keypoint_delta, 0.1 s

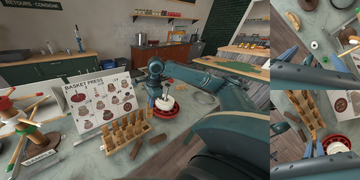R 82 330 351, 0 100 0, -24 0 97, 11. L -501 276 -24, 1 100 0, 29 0 96, 110. Base. Camera 529, 0 57 83, 100 0 0

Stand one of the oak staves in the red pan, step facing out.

R520463523489500510511500490 L500500500
